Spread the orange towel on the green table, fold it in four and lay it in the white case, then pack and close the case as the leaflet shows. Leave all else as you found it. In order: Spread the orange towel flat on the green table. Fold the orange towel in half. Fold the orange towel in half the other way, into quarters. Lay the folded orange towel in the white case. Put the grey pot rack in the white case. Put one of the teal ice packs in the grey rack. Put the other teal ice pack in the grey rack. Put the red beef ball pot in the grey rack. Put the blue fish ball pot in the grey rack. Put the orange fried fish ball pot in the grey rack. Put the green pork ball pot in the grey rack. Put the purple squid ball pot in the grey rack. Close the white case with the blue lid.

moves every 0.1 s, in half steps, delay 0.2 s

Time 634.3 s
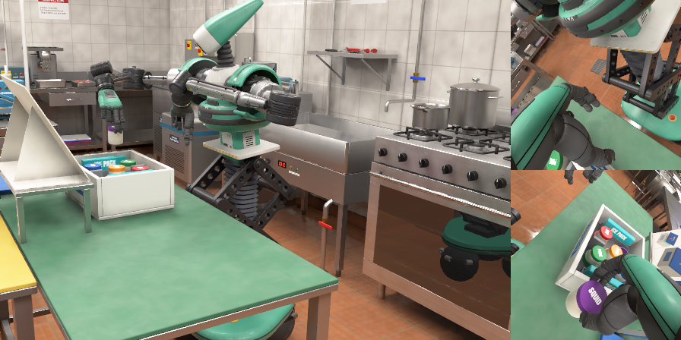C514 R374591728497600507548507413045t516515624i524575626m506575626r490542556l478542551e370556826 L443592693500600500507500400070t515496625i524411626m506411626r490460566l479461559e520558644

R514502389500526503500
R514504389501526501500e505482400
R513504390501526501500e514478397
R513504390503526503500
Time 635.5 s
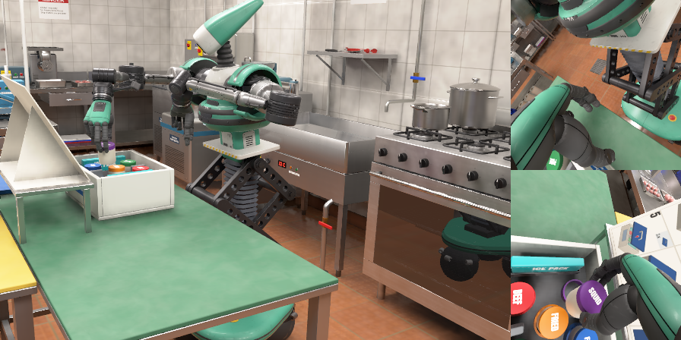C514 R384594660502599514497514401045t516515624i524575626m506575626r490542556l478542551e384549761 L444592693500600500507500400070t515496625i524411626m506411626r490460566l479461559e520558644

R496534496
R499518501
hold
hold
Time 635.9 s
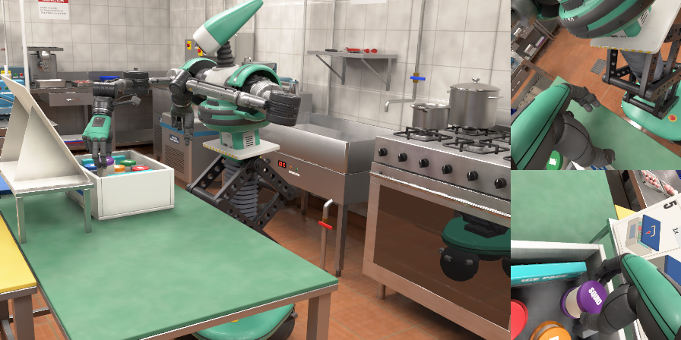C514 R384604655501599514492514401045t515515624i524575626m506575626r490543556l478542551e388554756 L443592693500600500507500400070t515496625i524411626m506411626r490460566l479461559e520558644

hold
R493504498
R490510498499500499500
R494512497
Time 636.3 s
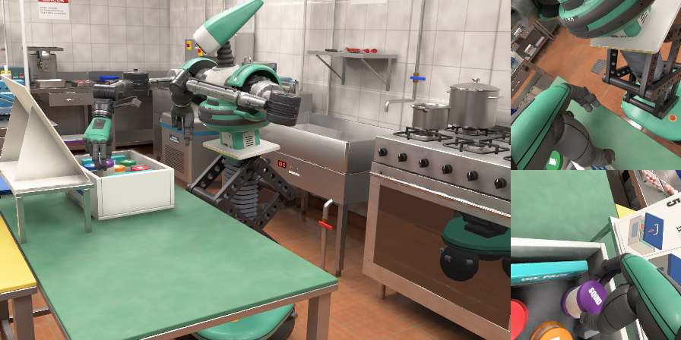C514 R384605655501599514492514401045t515515624i524575626m506575626r490543556l478542551e388554757 L444592693500600500508500400070t515496625i524411626m506411626r490460566l479461559e520558644

R497510500
R500510500
R501510499
R503508497499500501500
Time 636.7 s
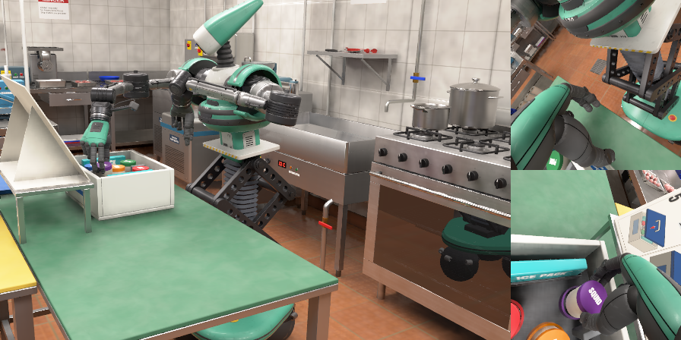C514 R383607654502599513493513401045t515515624i524575626m506575626r490543556l478542551e389556756 L444592693500600500508500400070t515496625i524411626m506411626r490460566l479461559e520558644

R500506497496500501500
R499508501492500500500
R500510508487500501500
R500516511483500502500
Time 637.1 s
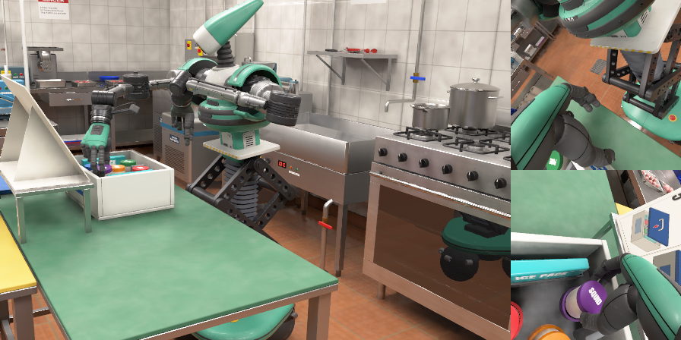C514 R383609654501599511493511401045t515514624i524575626m506575626r490543556l478542551e388557756 L444592693500600500508500400070t515496625i524411626m506411626r490460566l479461559e520558644

R500520511483500499500
R501520507489500500500
R501516504
R501510501
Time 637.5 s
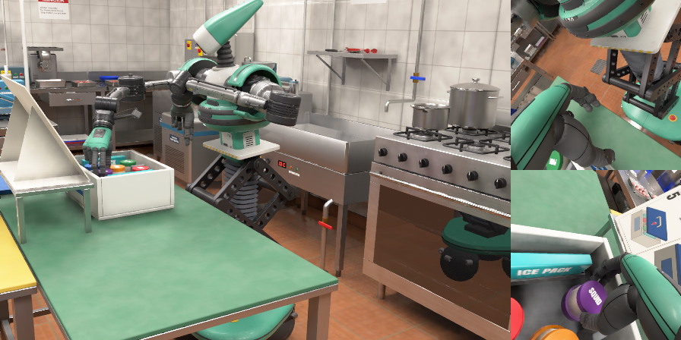C514 R383613655501600500493500400045t515514624i524575626m506575626r490543556l478542551e383559763 L444592693500600500508500400070t515496625i524411626m506411626r490460566l479461559e520558644

R501508501500500500500
hold
hold
Rt501514498i499494499m500493499 L499496490500496500500t500501500i499499500
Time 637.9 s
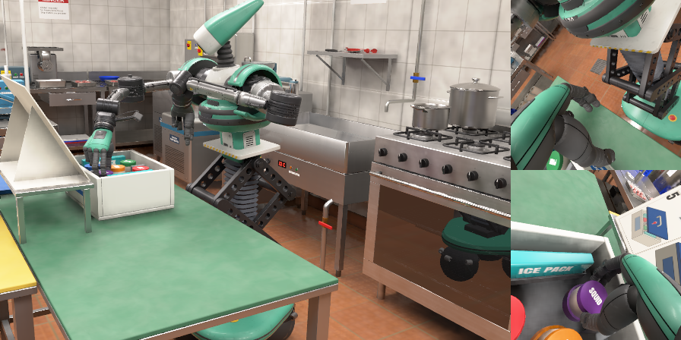C514 R383614655500600498493498400045t515514624i524575626m506575625r490543556l478542551e382560765 L444592693500600500508500400070t515496625i524411626m506411626r490460566l479461559e520558644

Rt500505500i500498500m500498500 L498490477500492500500
R500506500t500499500i500501500m500501500 L497482459500484500500
R499502501t500499500i500501500m500501500 L495474442500478500500
R499492501t500498500i500502500m500502500e500488500 L494466426500472500500
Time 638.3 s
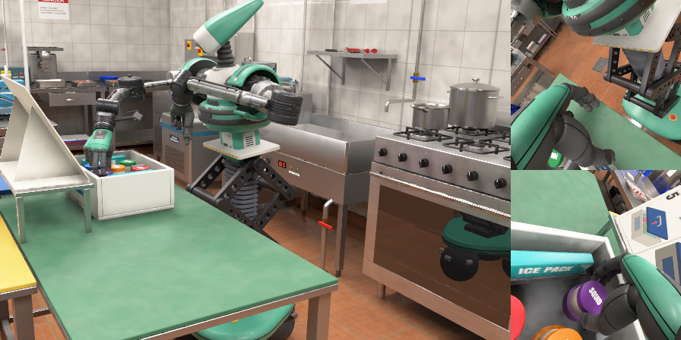C514 R383614655500600498493498400047t515514624i524575626m506576626r490543556l478542551e382560765 L443590690500600500512500401071t515496625i523410626m506411626r490460566l479461559e521558644

R499476501t500498500i500502500m500502500 L495460415500466500500
R494450505500502500500t500495500i500507500m500507500r500499501l500499501 L495458409500464500500
R484432515500504500500t500494500i500509500m500509500r500500503 L495460409499464499500
R462426530500510500500t500497500r500499504l501498505 L493460411499464499500
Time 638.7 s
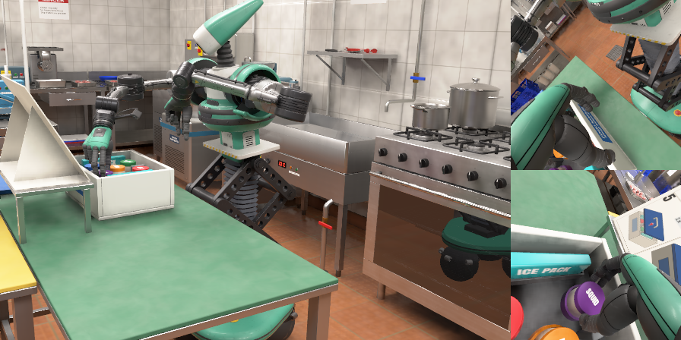C514 R383611656500600499492499400052t515511624i524578626m506578626r490543556l478542551e381558765 L442583673500600500533500406071t515496625i523410626m506411626r490460566l479461559e527555646

R440430544501516499500r501497505l501499504 L493460411499464499500
R426442555501520499500m501501500r500498506l501498504e473466550 L493458411497464500500
R421452559500524500500r500499505l501499503e474468554 L493458411497464500500
R420456561500524500500e477474554 L495460409497464500500
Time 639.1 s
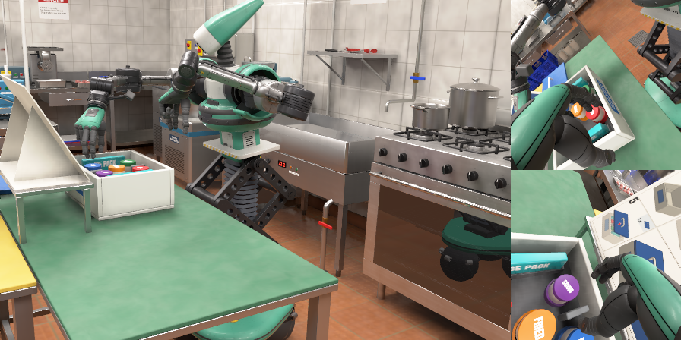C514 R374596663501600499484499401064t515507624i524586626m506586626r490540561l479540555e378552771 L441574654500600501557500418071t515496625i523410626m506411626r490460566l479461559e529554647

R418458562501522499500r500500502l500500502 L495458409500464500500
R418460562503522500500 L495460409500464500500
R420458561501524501500l500500501 L492460412497466500500
R418462562500524500500l500500501 L495464421497468500500
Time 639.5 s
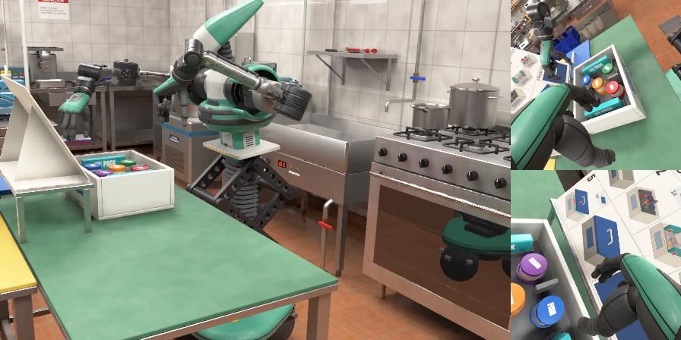C514 R356587676501600499467499406064t515507624i524586626m507586626r490540566l479539558e372547782 L440566635500600501576501435071t515496625i523410626m506411626r490460566l479461559e526553646

R417466563500524500500e491482538 L494470435497474500500
R415474565503524500500e496484539 L496490457497484500500
R414484566503524500500e496488534 L498506480497492500500
R413494567500526500500 L499510493
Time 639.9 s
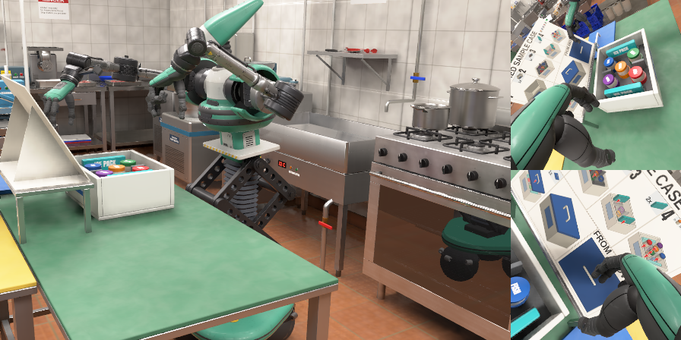C514 R339579689500600499451499413064t515507624i524586626m507586626r490540566l478539559e370544792 L439559619500600501588501453071t515496625i523410626m506411626r490460566l479461559e520552644

R414500566500526500500
R414506566501526501500
R411508566501524501500
R413508565500524500500
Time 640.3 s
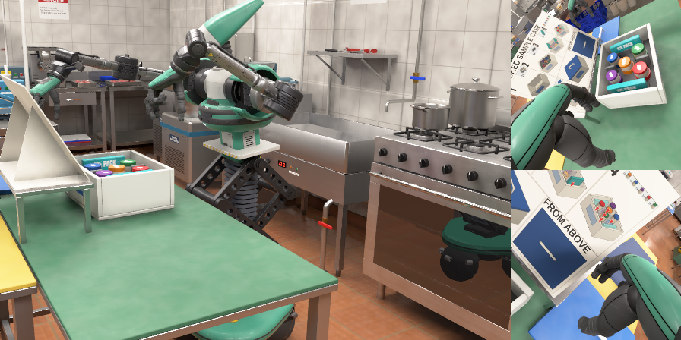C514 R321578703501600499436500423064t515507624i524586626m507586626r490540566l478539559e369543799 L439560618500600500589500455071t515496625i523410626m506411626r490460566l479461559e519552644

R414508566500524500500e500500511
R417520563501524501500 L501500501
R423536558501524501500
R443566545501518501500
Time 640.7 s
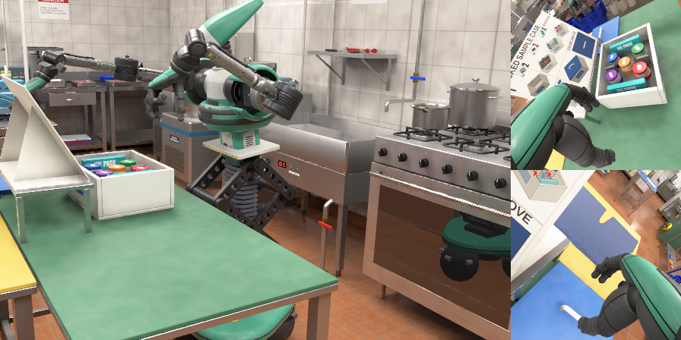C514 R302580717501600499423500436064t515507624i524586626m507586626r490540566l478539559e369544802 L439560618500600500589500455071t515496625i523410626m506411626r490460566l479461559e519552644

R464590528500510500500
R483604513500504500500
R496606504e497538500
R503598500
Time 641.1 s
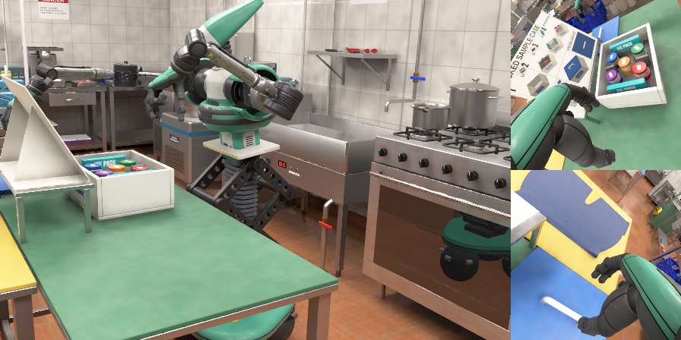C514 R291596725501600500417501445064t515507624i524586626m507586626r490540566l478539559e368550802 L439560618500600500589500455071t515496625i523410626m506411626r490460566l479461559e520552644

R503584500
R501560501
R500536500
R500514500
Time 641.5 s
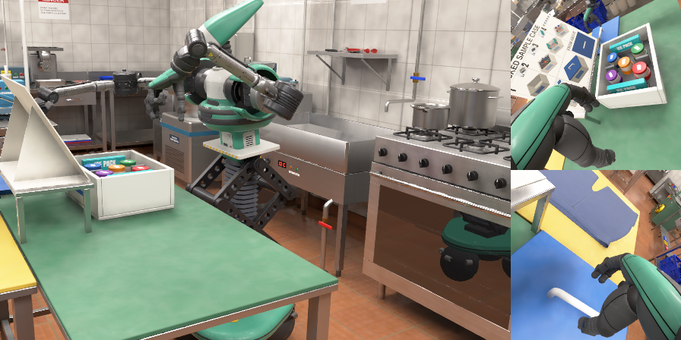C514 R291615726501600500417500445064t515507624i524586626m507586626r490540566l478539559e368558802 L439560618500600500589500455071t515496625i523410626m506411626r490460566l479461559e520552644

hold
hold
hold
R501506504500502500500t500505500i500496500m500495500
R501514507500504500500
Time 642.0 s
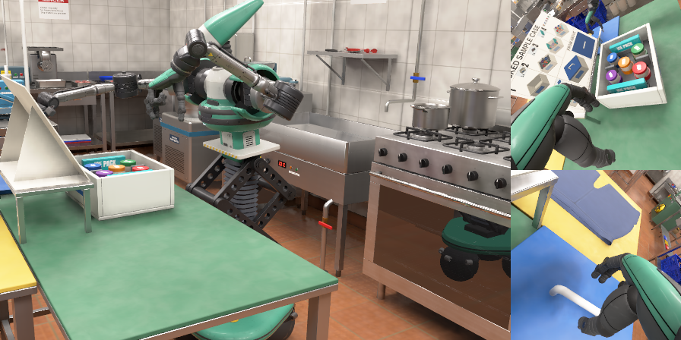C514 R291618726500600500417500445064t515507624i524586626m507586626r490540566l478539559e368560802 L439560618500600500589500455071t515496625i523410626m506411626r490460566l479461559e520552644

R501520507500504500500i500496500m500495500
R501522504t500504500i500495500m500494500
R500526503t500504500i500495500m500494500
R500524503t500504500i500495500m500494500
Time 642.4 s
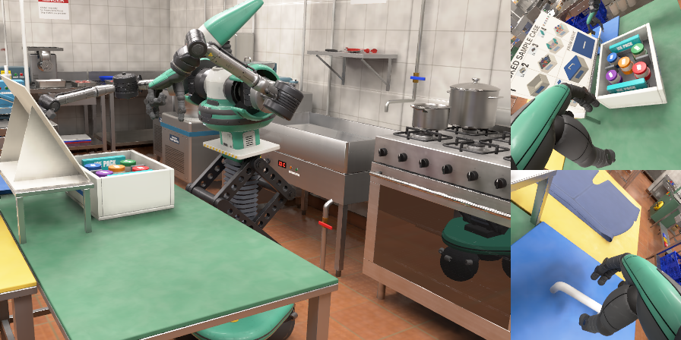C514 R291621727500600500415500447055t515512624i524582626m507581626r490540566l478539559e368561803 L439560618500600500589500455071t515496625i523410626m506411626r490460566l479461559e520552644

R500518500t500504500i500495500m500494500
R500510500t500504500i500494500m500494500
R501506499t500504500i500494500m500494500
Rt500504500i500494500m500494500
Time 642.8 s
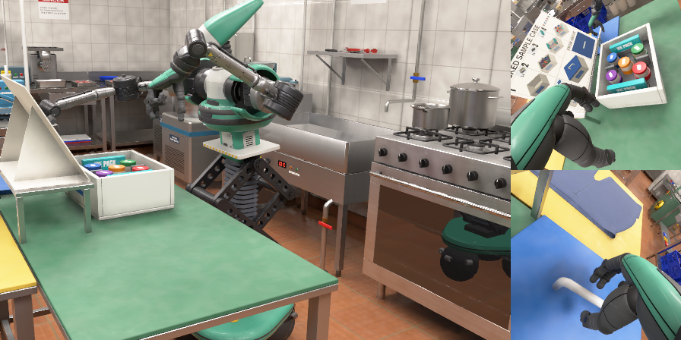C514 R291626727500600500415500447043t515517625i524576626m507573626r490540566l478539559e368563802 L439560618500600500589500455071t515496625i523410626m506411626r490460566l479461559e519552644

Rt500505500i500494500m500494500
Rt500505500i500494500m500494500
Rt500505500i500494500m500494500
Rt500505500i500494500m500494500
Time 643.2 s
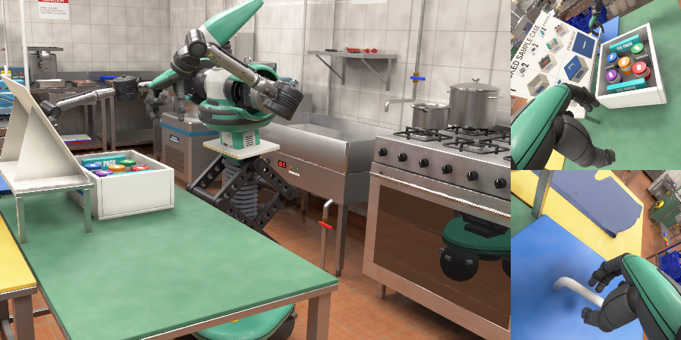C514 R291627727500600500415500447030t515522625i524568626m507566626r490540566l478539559e368564802 L439560618500600500589500455071t515496625i523410626m506411626r490460566l479461559e520552644

Rt500505500i500494500m500494500
Rt500505500i500494500m500494500
Rt500506500i500493500m500494500
Rt500506500i500493500m500498499
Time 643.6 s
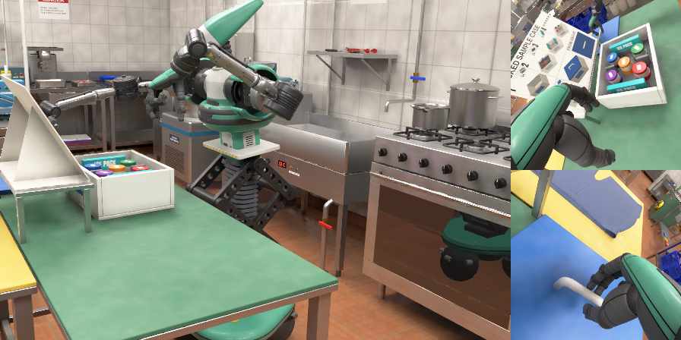C514 R291627727500600500415500447017t515528625i524560626m507558626r490540566l478539559e368564802 L439560618500600500589500455071t515496625i523410626m506411626r490460566l479461559e520552644

Rt500501500i500493500
Rt500506498i499497498m499495498
Rt501513496i498494497m499491497r500501498l501501498
Rt502521493i497492495m499489495r500500497
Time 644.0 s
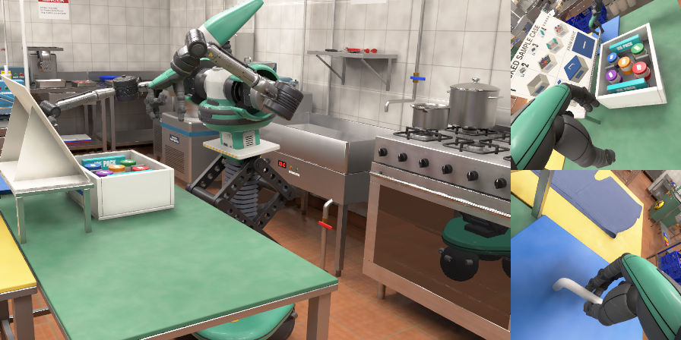C514 R291627727500600500415500447011t515530625i525555627m507556626r490540566l478539559e368564802 L439560618500600500589500455071t515496625i523410626m506411626r490460566l479461559e520552644

Rt502521493i498491496l501501497
Rt502521493i498490496m499489495r500500497
Rr500500497l500500498
Rr500500497l500500498
Rr500500497l500500498
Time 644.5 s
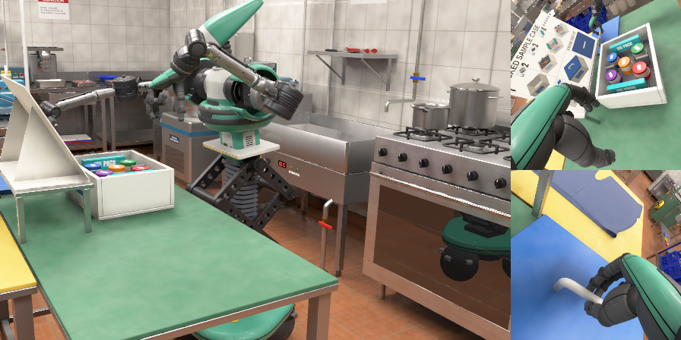C514 R291627727500600500415500447008t515532624i524554625m506554626r490540563l479540556e368564802 L439560618500600500589500455071t515496625i523410626m506411626r490460566l479461559e519552644

hold
R501496501m500490495r500501497l500501498
hold
hold
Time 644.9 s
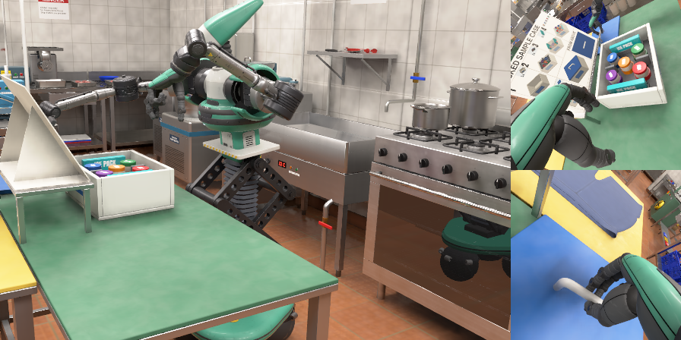C514 R291627727500600500415500447008t515531624i524554625m506554626r490540559l479540554e368564802 L439560618500600500589500455071t515496625i523410626m506411626r490460566l479461559e519552644

R500496500r500501498l500501498
hold
R500494500
R501486501t502521493r499502499
R504472504
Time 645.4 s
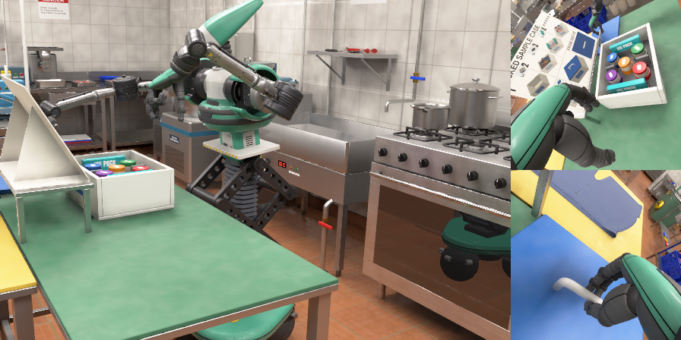C514 R291627727500600500415500447008t515531624i524554625m507554626r490542556l478541551e368564802 L439560618500600500589500455071t515496625i523410626m506411626r490460566l479461559e519552644

R509452516e495470530
R519432532
R535424549
R549424561
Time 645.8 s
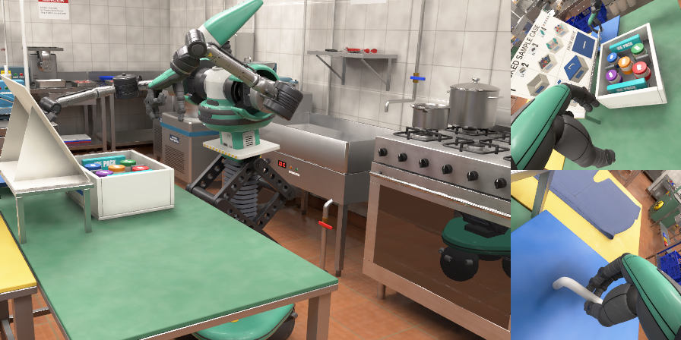C514 R292622728500600500415500447008t515531624i524554625m507554626r490543556l478542551e368561805 L439561618500600500589500455071t515496625i523410626m506411626r490460566l479461559e519552644

R560426565500498497500 L501498501
R567426561
R569428556
R572430554500498497500
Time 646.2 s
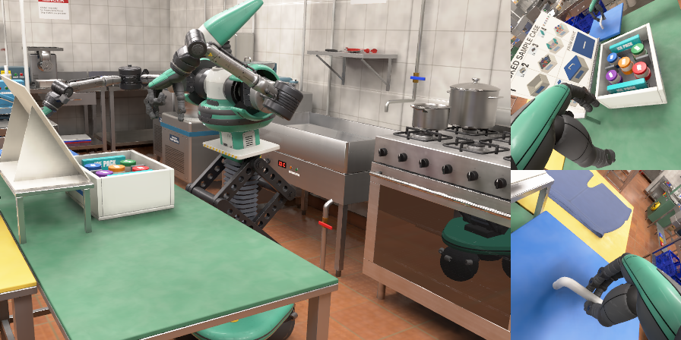C514 R301607740500600499415500447008t515531624i524554625m507554626r490543556l478542551e370554824 L439560618500600500589500455071t515496625i523410626m506411626r490460566l479461559e519552644

R576432547e530478565
R582436533502498496500
R589448502502498496500
R593464468502496496500
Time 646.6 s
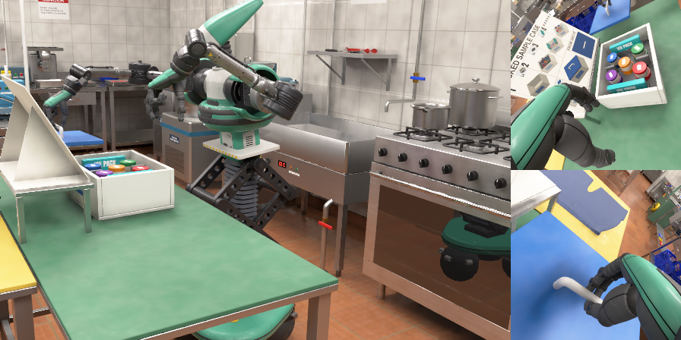C514 R316593751501600499416500446008t515531624i524554625m507554626r490543556l478542551e376550841 L439560618500600500589500455071t515496625i523410626m506411626r490460566l479461559e519552644

R589480440
R583490425500498497500
R579496421e476482448
R578496422500498497500
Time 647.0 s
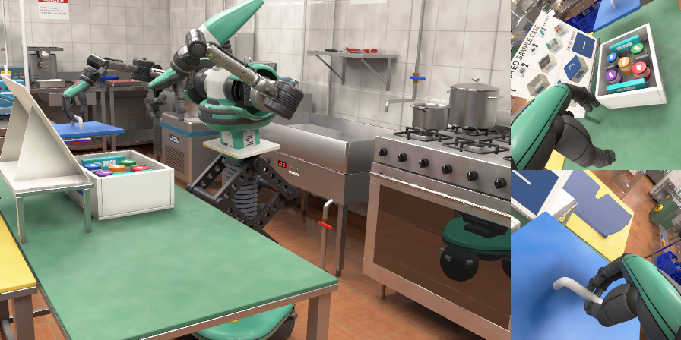C514 R335585746502600499417502444008t515531624i524554625m507554626r490543556l478542551e377547842 L439560618500600500589500455071t515496625i523410626m506411626r490460566l479461559e520552644

R578496422
R578494419500498497500
R579496421e483484423
R577496421499498499500e489480418
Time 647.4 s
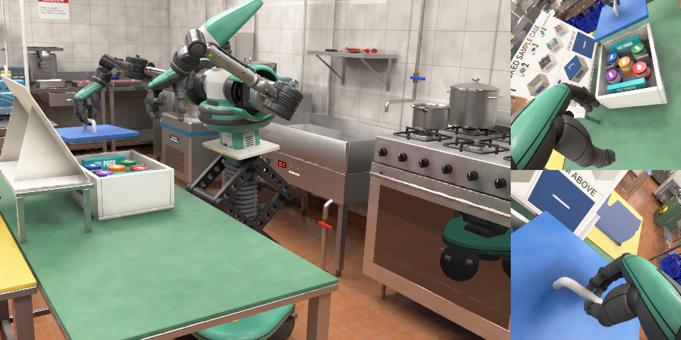C514 R351584729504600499417503444008t515531624i524554625m507554626r490543556l478542551e372544830 L439560618500600500589500455071t515496625i523410626m506411626r490460566l479461559e519553644

R575496419e493482413
R571498418499498499500e499484405 Le503496500
R568498415e507484401
R566496412499498499500
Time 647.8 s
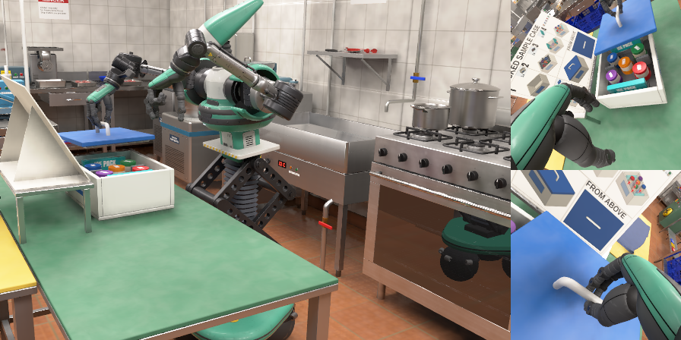C514 R367584712505600499418503443008t515531624i524554625m507554626r490543556l478542551e369541812 L439560618500600500589500455071t515496625i523410626m506411626r490460566l479461559e519552644

R564498410
R561498410499498499500
R555500419e532494411
R547500430e532492426
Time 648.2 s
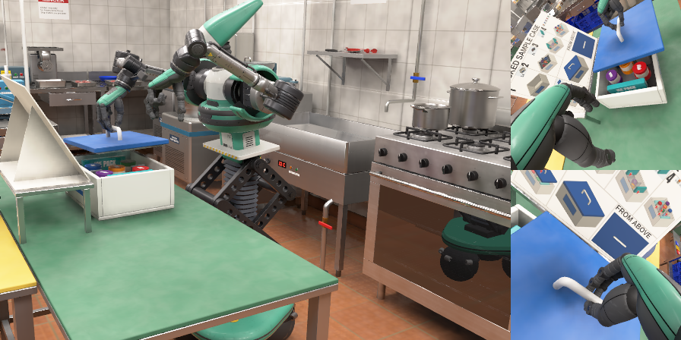C514 R382584693506600499419504442008t515531624i524554625m507554626r490543556l478542551e372538790 L439560618500600500589500455071t515496625i523410626m506411626r490460566l479461559e520552644

R533498450
R521500472
R509498489
hold
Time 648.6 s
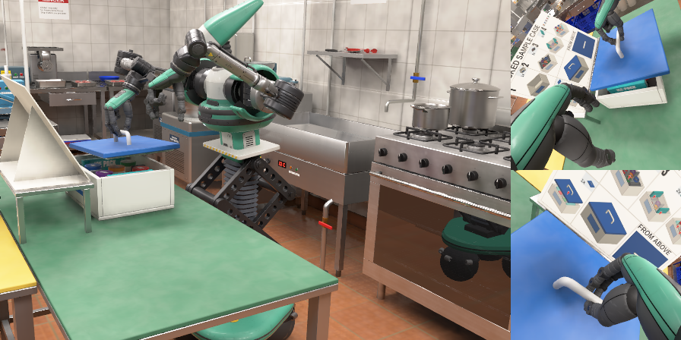C514 R392585678506600499419505441008t515531624i524554625m507554626r490543556l478542551e378537774 L439561618500600500589500455071t515496625i523410626m506411626r490460566l479461559e520552644

hold
hold
hold
Ri498491497
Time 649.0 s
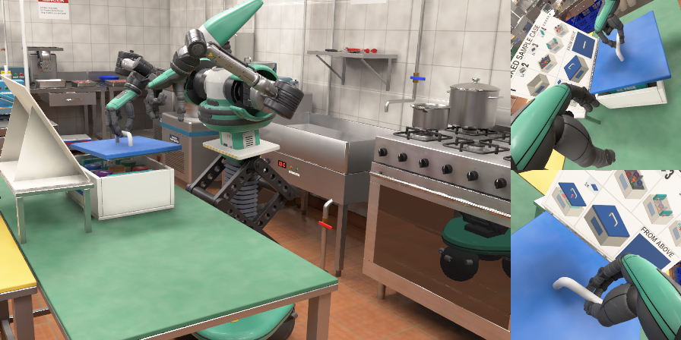C514 R393585677506600499419504441008t515531624i524554625m507554626r490543556l478542551e379538773 L439560618500600500589500455071t515496625i523410626m506411626r490460566l479461559e520552644

R499498501
R499500501
hold
hold
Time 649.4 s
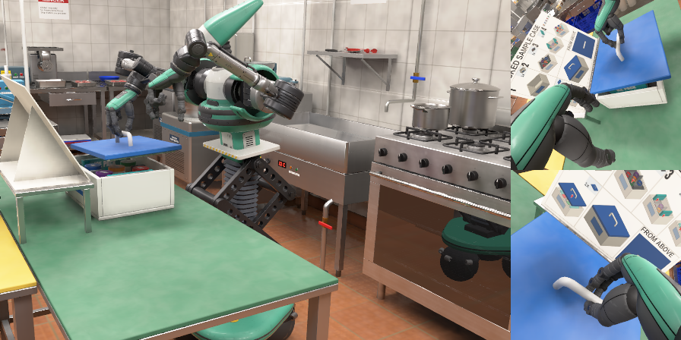C514 R393585677506600499419504441008t516531624i524554626m507554626r490543556l478542551e379538773 L439560618500600500589500455071t515496625i523410626m506411626r490460566l479461559e520552644

hold
R488512490503500500500
R477526481506500500500
R481532482
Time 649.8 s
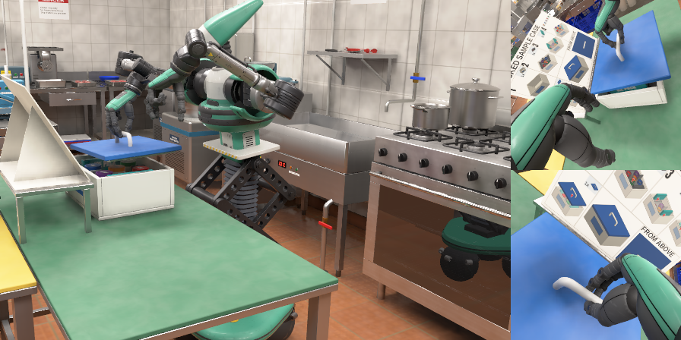C514 R392585677506600499419504441008t515531624i524554626m507554626r490543556l478542551e379538773 L439560618500600500589500455071t515496625i523410626m506411626r490460566l479461559e520552644

R492528491
R499520499
R500512503
R494506503
